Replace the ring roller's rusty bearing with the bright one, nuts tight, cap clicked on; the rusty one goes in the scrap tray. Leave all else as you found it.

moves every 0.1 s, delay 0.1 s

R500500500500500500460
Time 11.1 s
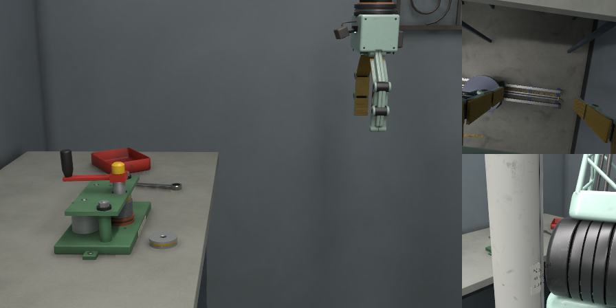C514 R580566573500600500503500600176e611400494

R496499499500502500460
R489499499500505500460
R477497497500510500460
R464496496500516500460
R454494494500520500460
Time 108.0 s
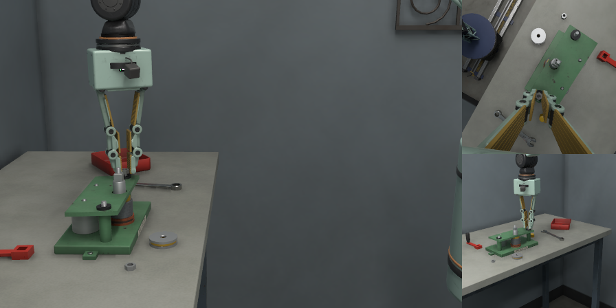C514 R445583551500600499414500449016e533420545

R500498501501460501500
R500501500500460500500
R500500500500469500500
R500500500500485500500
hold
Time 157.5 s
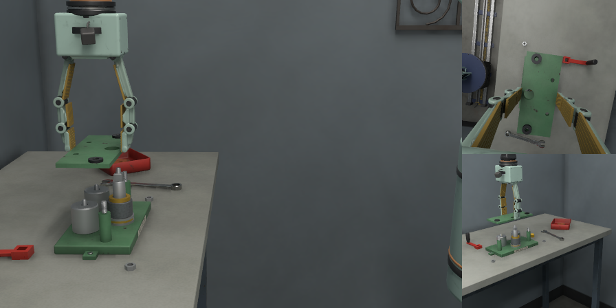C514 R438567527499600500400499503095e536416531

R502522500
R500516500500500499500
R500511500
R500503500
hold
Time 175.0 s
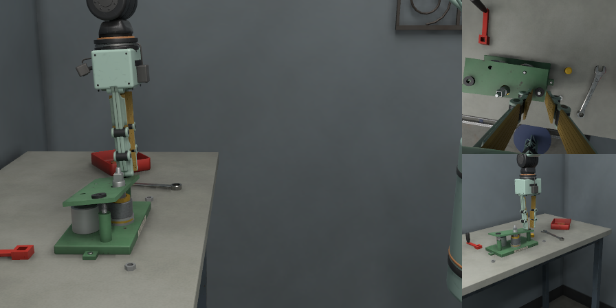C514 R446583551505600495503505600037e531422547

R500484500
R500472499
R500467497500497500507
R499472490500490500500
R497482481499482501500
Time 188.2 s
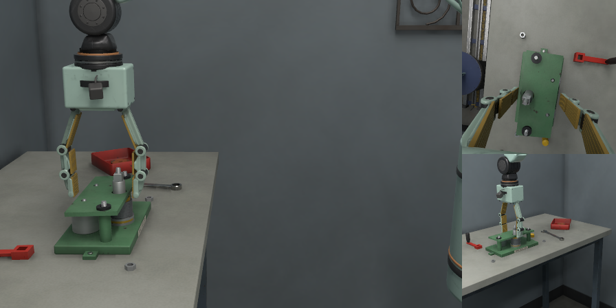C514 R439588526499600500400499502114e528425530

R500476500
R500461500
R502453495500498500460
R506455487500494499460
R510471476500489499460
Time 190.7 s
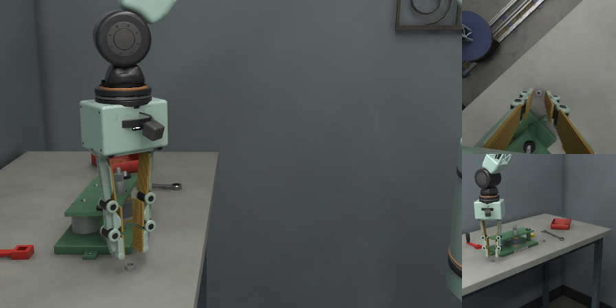C514 R458600481500600500422499437032e532426502

R500516500
R500512500
R500505500
R501502500
hold
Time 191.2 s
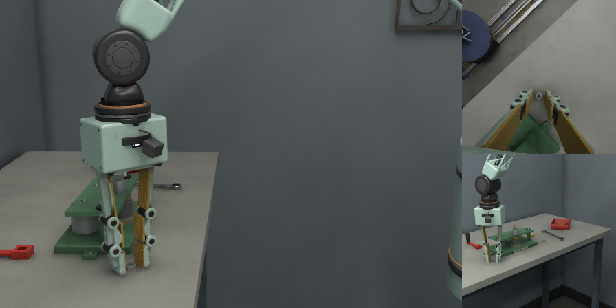C514 R458605481500600500422500438032e530429501

R500500500
R500500500500500500476
hold
hold
hold
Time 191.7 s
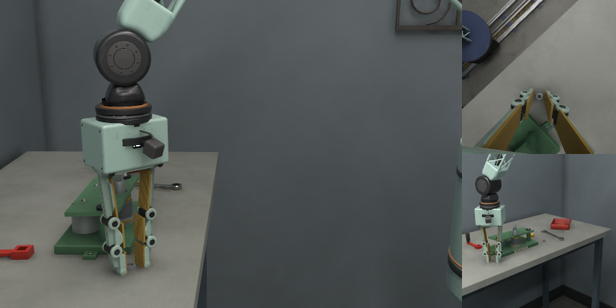C514 R458605481500600500422500438019e530429501

hold
hold
hold
hold
R499491500
R499481501
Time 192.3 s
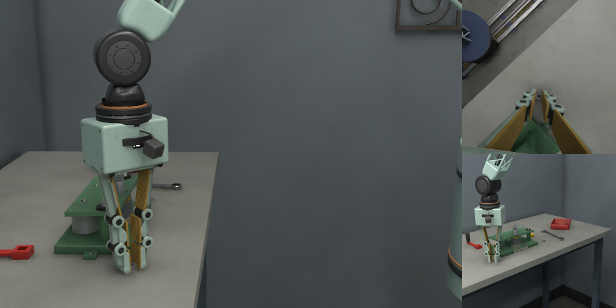C514 R458604481500600500422500438016e530428502

R497466506
R492457511
R486454520
R481458527
R478464530
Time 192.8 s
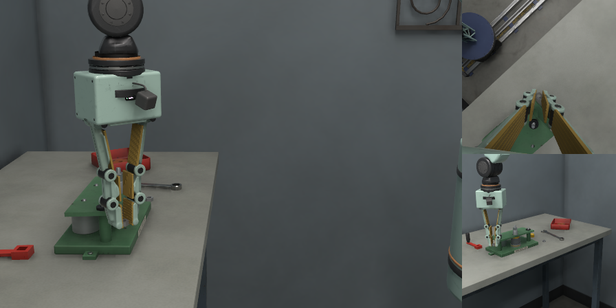C514 R452581491500600499422499438016e537418509

R478471530
R480487527
R484502523
R489514514
R496518505
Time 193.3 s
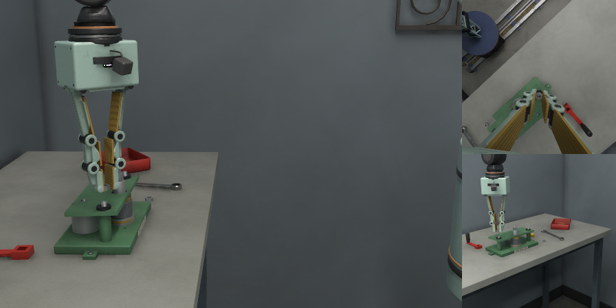C514 R444578502501600499422500438016e534419517

R499512500
hold
R501499500
hold
hold
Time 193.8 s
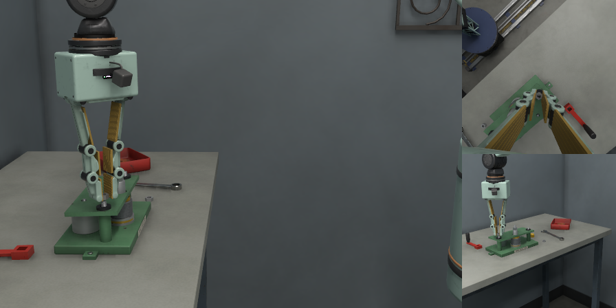C514 R444581502500600500422500438016e533421517

hold
R500503500
R500505500
R499506500
R500504500
R500503500
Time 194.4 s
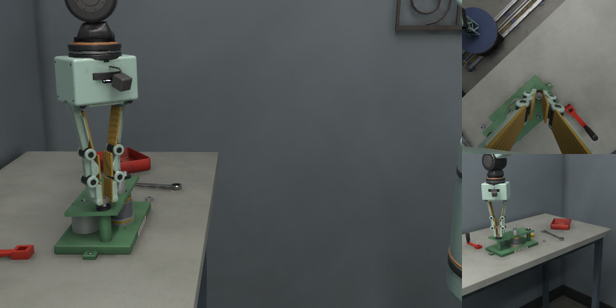C514 R444583502500600500422500438016e533422517

hold
hold
R500500500
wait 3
R500501500500517500505
R500501500500533500500
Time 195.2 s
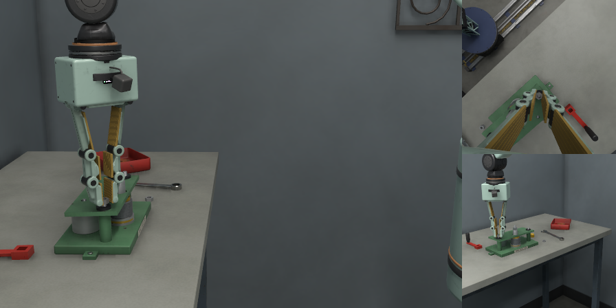C514 R444583502500600500420500440016e533422517

R500501500500539500500
R500501500500540500500
R500501500500541500500
R500501500500541499500
R500501500500541500500
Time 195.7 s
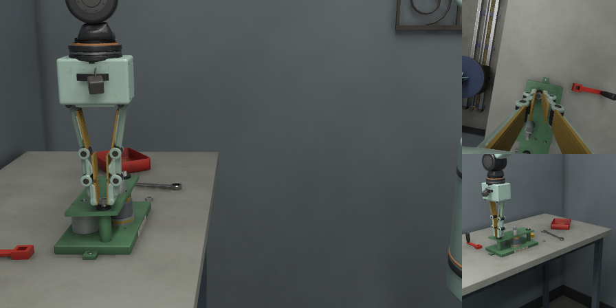C514 R444583502500600500401500511016e532422516

R501501500500541500500
R501501500500541500500
R501501500500540499500
R501501500500541500500
R501501500500541500500
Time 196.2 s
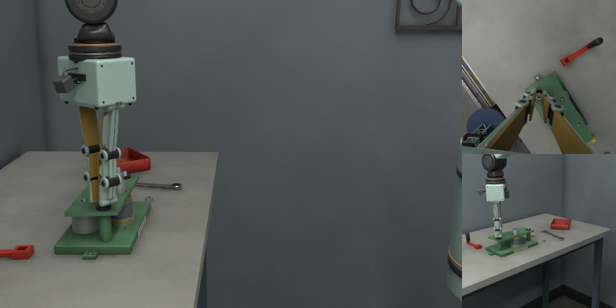C514 R443583502499600500443499582016e533422516

R501501500499541500500
R501501500499541499500
R501501500500541499500
R501501500500541499500
R501501500500541500500
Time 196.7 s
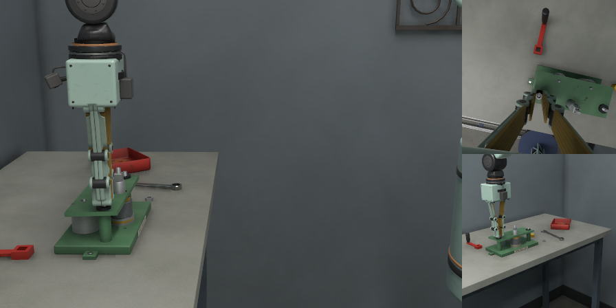C514 R443583502500600500517500598016e532422516

R501501500500540500500
R501501500500540500500
R501501500499541500500
R501501500499541500500
R501501500500541500500
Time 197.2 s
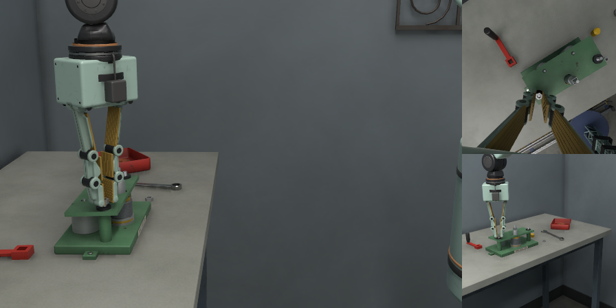C514 R443583502499600500576500565016e533422517

R501501500500541500500
R501501500500541500500
R500501500499541499500
R500501500500541499500
R500501500500540500500
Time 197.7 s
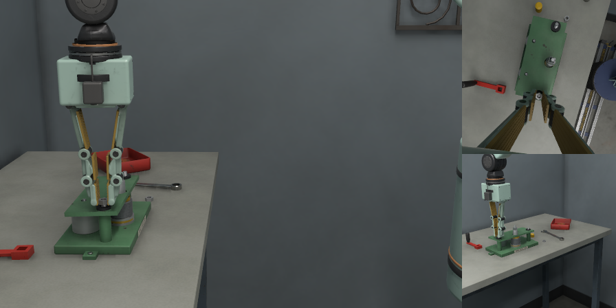C514 R444583502501600500599500485016e532422516

R501501500500540501500
R500501500500541500500
R500501500500541500500
R500501500500541500500
R500501500500541500500
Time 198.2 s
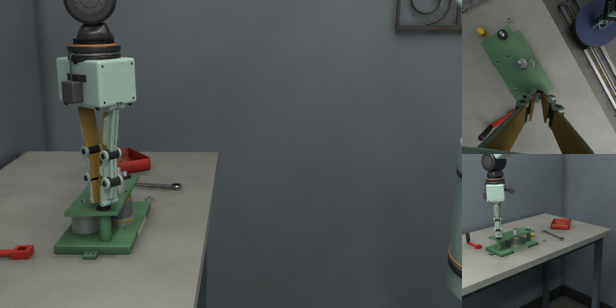C514 R444583502500600501566500425016e532422516

R500501500500532500510
R500501500500515500500
hold
hold
hold
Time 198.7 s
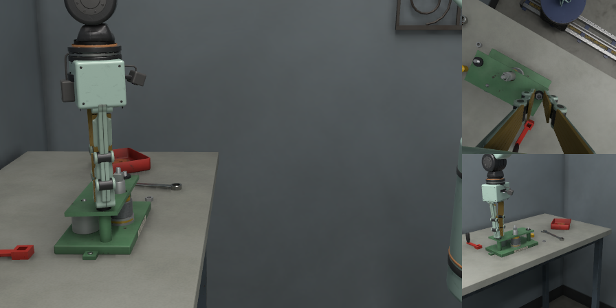C514 R444583502500600500534500406026e532422516

hold
R500500500500491500500
R500500500500474500500
R500500500500462500500
R500500500500459500500
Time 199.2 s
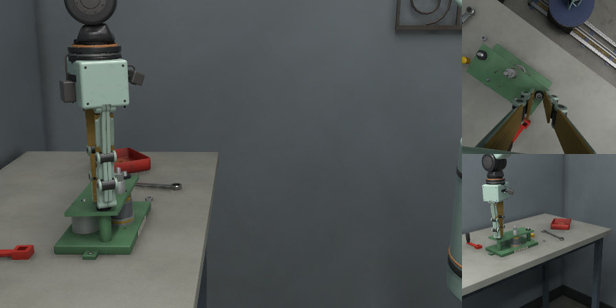C514 R444583502500600500557500418026e532422516

R500500500500459500500
R500500500500459500500
R500500500500459500500
R500500500500459500500
R500500500500459500500
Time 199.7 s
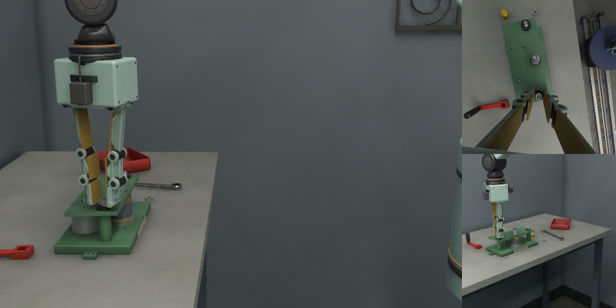C514 R444583502500600500599500490026e532422516

R500500500500459500500
R500500500500459500500
R500500500500459500500
R500500500500459500500
R500500500500459500500
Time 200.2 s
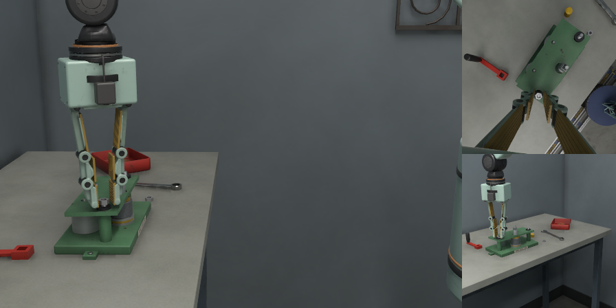C514 R444583502500600500578500563026e532422516

R500500500500460500500
R500500500500460500500
R500499500500460500500
R500500500500461500500
R500500500500461500500
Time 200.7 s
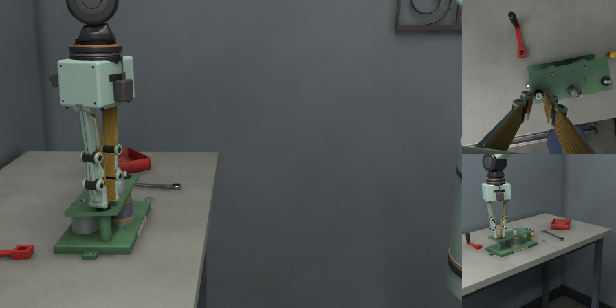C514 R444583502500600500521500598026e532422517

R500500500500460500500
R500500500500460500500
R500500500500461500500
R500500500501461500500
R500500500501460500500
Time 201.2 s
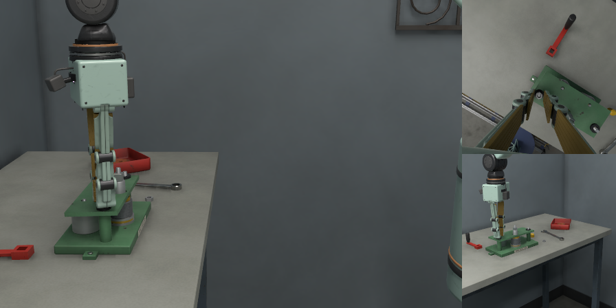C514 R444583502500600500449500586026e532422517

R500500500500460500500
R500500500500461500500
R500500500500460500500
R500500500500460500500
R500500500500459500500
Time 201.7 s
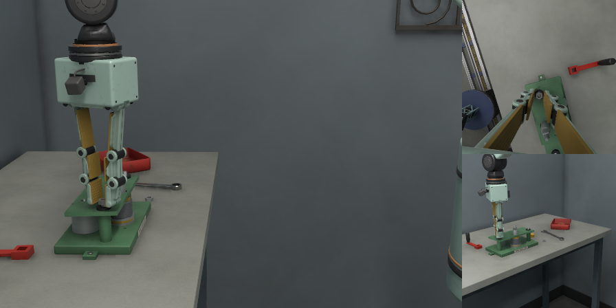C514 R444583502500600500402500519026e532422517

R500500500500459500500
R500500500500459500500
R500500500500459500500
R500499500500459500500
R500500500500459500500
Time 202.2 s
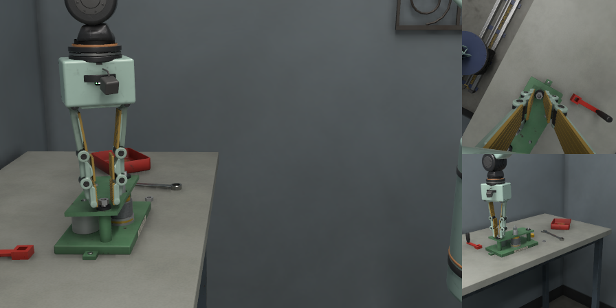C514 R444583502500600500413500451026e532422517

R500500500500469500484
R500500500500485500500
hold
hold
hold
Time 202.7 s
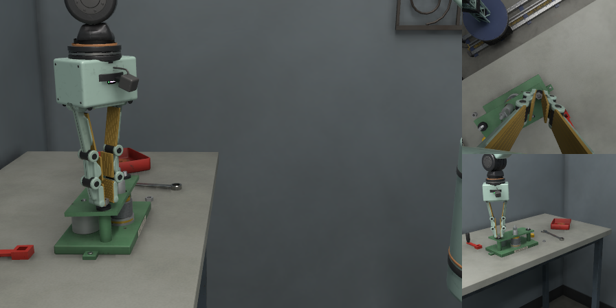C514 R444583502500600500436500423016e532422516

hold
R500500500500510500500
R500500500500526500500
R500500501500537500500
R500500501500541500500
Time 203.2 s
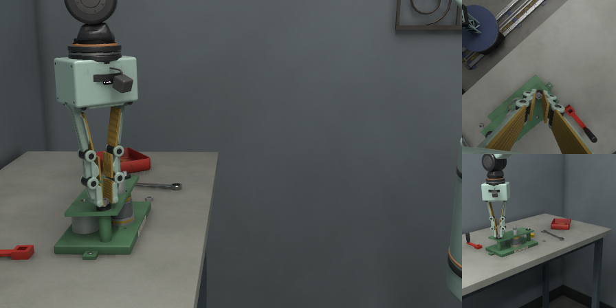C514 R444583502500600500415500448016e532422517

R500500500500541500500
R500500500500541500500
R500500500500541500500
R500500501500541500500
R500500501500541500500
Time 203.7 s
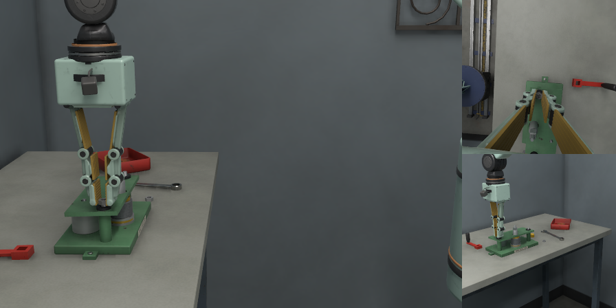C514 R444583502500600500405500531016e532422517

R500500501500540500500
R500500500500540500500
R501500500500540500500
R500500500500540500500
R500500501500540500500
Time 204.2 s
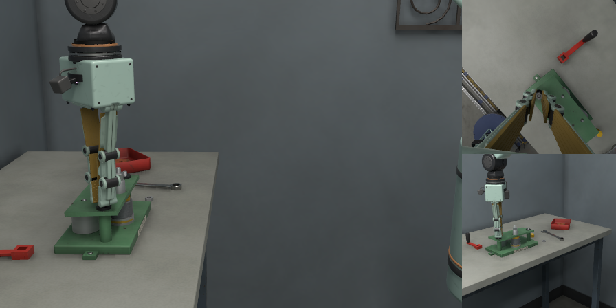C514 R444583502500600500452500588016e532422517

R500500501500539500500
R501500501500539500500
R501500500500540500500
R501500500500540500500
R500500500500539500500
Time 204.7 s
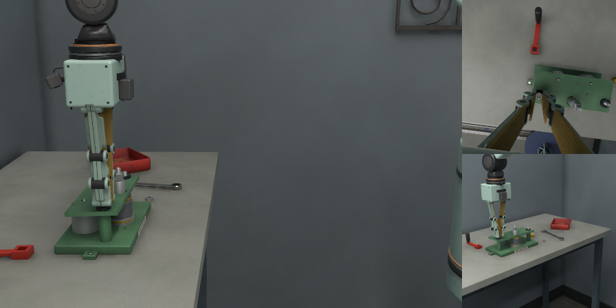C514 R444583502499600500518500598016e532422517

R500500501500539500500
R500500501500540500500
R500500500500540500500
R500500500500541500500
R500500500500541500500
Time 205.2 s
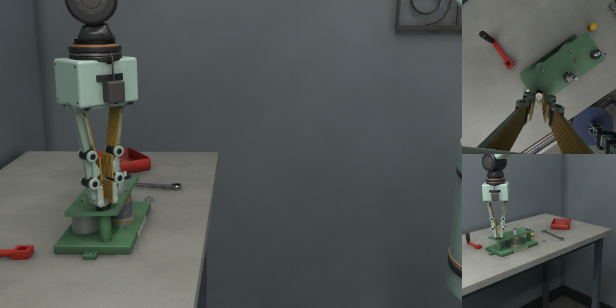C514 R444583502500600500581500559016e532422516

R500500501500541500500
R500500501500541500500
R500500500500541500500
R500500500500541500500
R500500500500541500500
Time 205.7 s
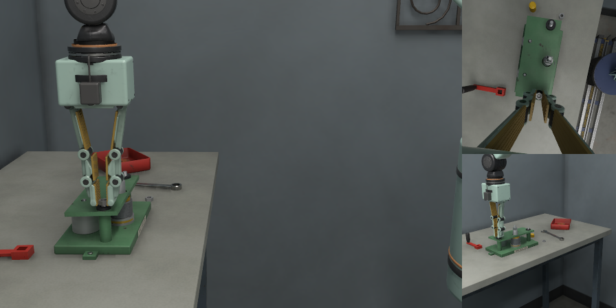C514 R444583502500600500599500485016e532422516

R500500501500541500500
R500500501500541500500
R500500500500541500500
R500500500500541500500
R500500500500541500500
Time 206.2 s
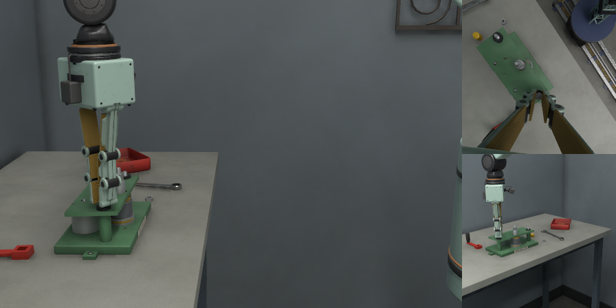C514 R444583502500600500553500415016e532422516

R500500501500531500500
R500500501500515500500
hold
hold
R500500500500499500510
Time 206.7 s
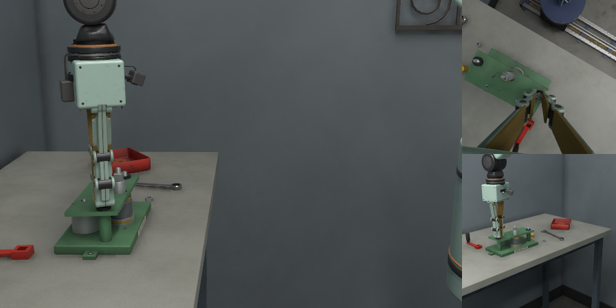C514 R444583502500600500534500406016e532422517

hold
hold
hold
R501500500500497500500
R500500500500483500500
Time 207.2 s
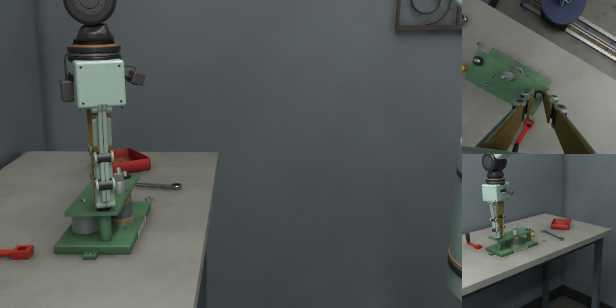C514 R444583502500600500536500407026e532422517

R500500500500467500500
R500500500500460500500
R500500500500459500500
R500500500500459500500
R500501500500459500500
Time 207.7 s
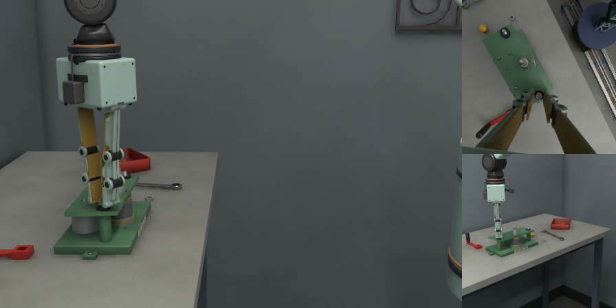C514 R444583502500600500588500452026e532422516

R500500500500459500500
R500500500500459500500
R500500500500459500500
R500500500500459500500
R500500500500459500500
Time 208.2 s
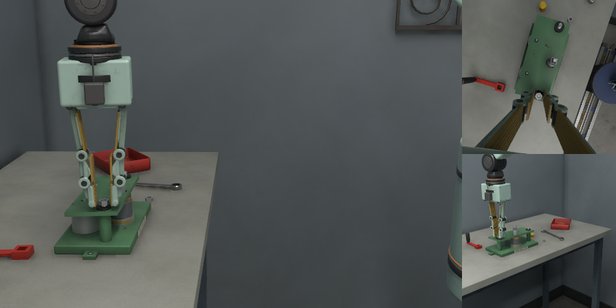C514 R444583502500600500596500528026e532422516

R500500500500459500500
R500500500500459500500
R500500500500459500500
R500500500500460500500
R500500500500460500500
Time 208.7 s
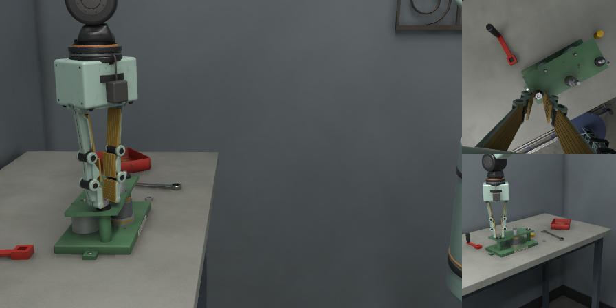C514 R444583502500600500549500587026e532422516

R500500500500460500500
R500500500500461500500
R500500500500461500500
R500500500500461500500
R500500500500461500500
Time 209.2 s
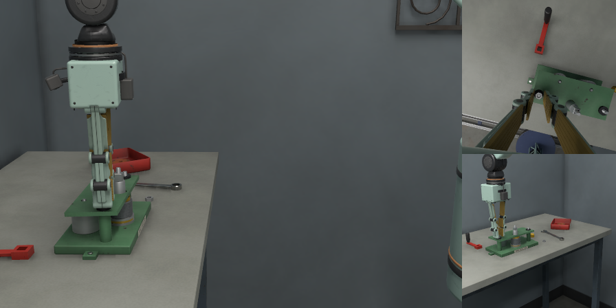C514 R444583502500600500476500597026e532422517

R500500500500460500500
R500500500500460500500
R500500500500461500500
R500500500500461500500
R500500500500460500500
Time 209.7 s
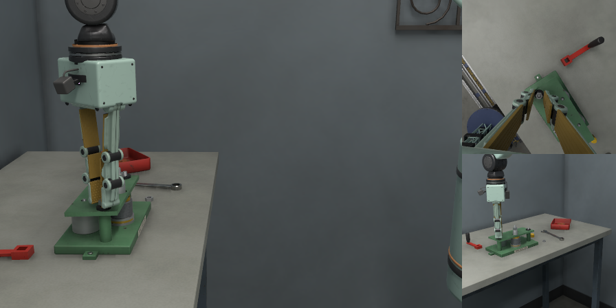C514 R444583502500600500412500548026e532422517

R500500500500459500500
R500500500500459500500
R500500500500459500500
R500500500500459500500
R500500500500459500500
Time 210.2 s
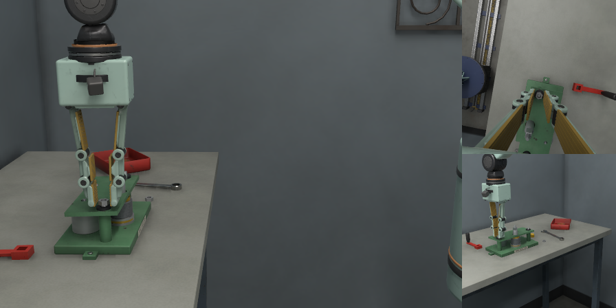C514 R444583502500600500402500480026e532422517

R500500500500459500500
R500500500500459500500
R500500500500462500485
R500500500500477500500
R500500500500492500500
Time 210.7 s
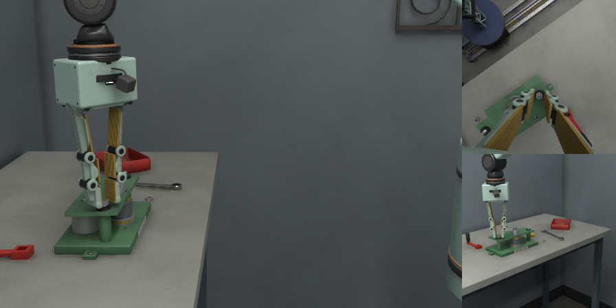C514 R444583502500600500436500424023e532422517

hold
hold
hold
R501500500500503500500
R501500500500518500500
R500500500500533500500
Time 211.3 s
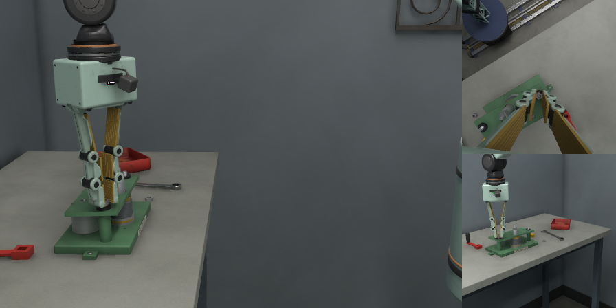C514 R444583502500600500433500426016e532422517

R500500501500540500500
R500500501500541500500
R500500500500541500500
R500500500500541500500
R500500500500541500500
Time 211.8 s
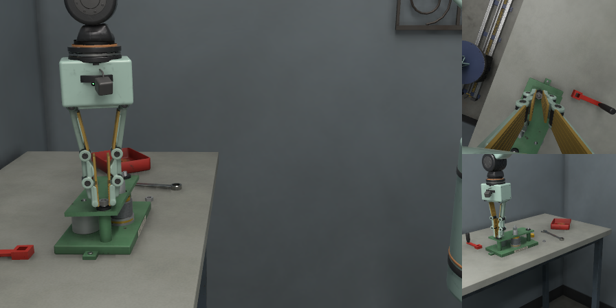C514 R444583502500600500400500492016e532422517

R500500501500541500500
R500500500500541500500
R500500500500540500500
R500500500500540500500
R500500501500539500500
